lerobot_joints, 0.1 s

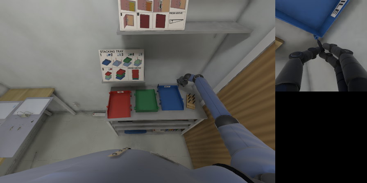R joints 38 31 -31 67 -42 -50 26, 1028 -410 131, 53 -8 -84, 68 63 37, 0, tips 0 -12 176, 15 13 178, -15 3 175. Torso joints 930. Base. Camera 135 5 980, 62 10 -78, 15 -99 0
{"j1.pos": 38.5, "j2.pos": 31.0, "j3.pos": -30.7, "j4.pos": 66.8, "j5.pos": -42.3, "j6.pos": -50.1, "j7.pos": 26.0, "grip.pos": 0, "thumb_x.pos": 0.0, "thumb_y.pos": -11.8, "thumb_z.pos": 175.6, "index_x.pos": 15.2, "index_y.pos": 12.9, "index_z.pos": 178.3, "middle_x.pos": -15.2, "middle_y.pos": 3.3, "middle_z.pos": 174.8, "t1.pos": 930.2, "forward.pos": 0.0, "left.pos": 0.0, "turn_left.pos": 0.0}

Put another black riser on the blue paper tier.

{"j1.pos": 38.4, "j2.pos": 31.0, "j3.pos": -31.0, "j4.pos": 66.9, "j5.pos": -41.6, "j6.pos": -50.0, "j7.pos": 25.8, "grip.pos": 0, "thumb_x.pos": 0.0, "thumb_y.pos": -3.1, "thumb_z.pos": 171.8, "index_x.pos": 15.2, "index_y.pos": -0.1, "index_z.pos": 173.3, "middle_x.pos": -15.2, "middle_y.pos": 2.5, "middle_z.pos": 174.5, "t1.pos": 930.2, "forward.pos": 0.0, "left.pos": 0.0, "turn_left.pos": 0.0}
